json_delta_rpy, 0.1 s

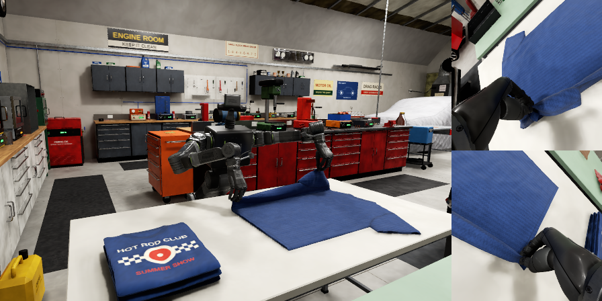R 581 -234 862, -34 0 -94, 94 0 -34, 0, tips 16 37 125, 22 51 126, 5 53 126, -12 47 122, -27 49 109. L 571 276 949, -24 0 -97, -97 0 24, 0, tips 14 -42 125, 23 -51 126, 5 -51 126, -12 -47 122, -28 -49 109. Base. Camera 1659 -842 1287, -88 45 -16, 45 89 1

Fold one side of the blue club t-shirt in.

{"right": {"position": {"x": 4.4, "y": -0.2, "z": 0.2}, "rotation": {"roll": 0.1, "pitch": 0.7, "yaw": -0.1}, "grip": 0.01}, "left": {"position": {"x": 12.5, "y": -0.2, "z": -1.1}}}
